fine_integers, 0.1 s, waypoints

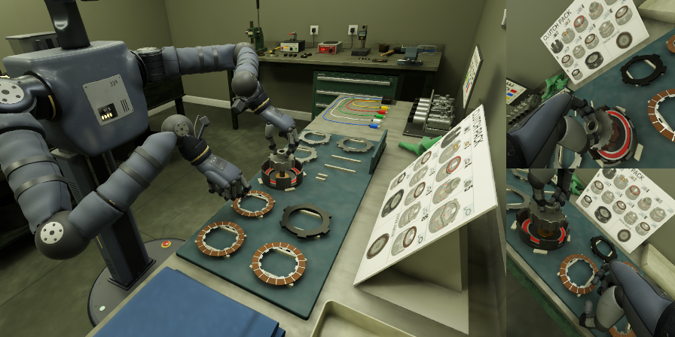R 497 -14 58, -8 8 -99, 98 19 -6, 19, tips 17 23 106, 17 70 107, 7 43 74, -10 41 66, -21 39 59. L 567 183 109, 2 2 -100, -99 -12 -2, 22, tips 15 -28 124, 24 -64 125, 6 -65 126, -10 -43 56, -22 -42 51. Base. Camera 856 -522 513, -41 75 -52, 89 45 -6
49707,-1430,5843,-19367,-23354,-135,1885,1651,2313,10601,1696,7050,10720,660,4346,7408,-1015,4065,6630,-2130,3918,5948,56707,18349,10897,-23269,20669,70,2155,1478,-2797,12418,2384,-6441,12523,643,-6463,12601,-1038,-4267,5592,-2198,-4186,5115,0,0,0

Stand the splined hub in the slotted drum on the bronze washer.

49636,-1468,5892,-19444,-23285,-335,1886,1653,2344,10573,1696,7071,10716,663,4345,7398,-996,4004,6674,-2162,3911,6087,56716,18270,10511,-23164,20804,38,756,1803,-5976,11119,2118,-4881,11950,563,-4783,11860,-1060,-4300,5570,-2161,-4184,5120,-15,0,-1
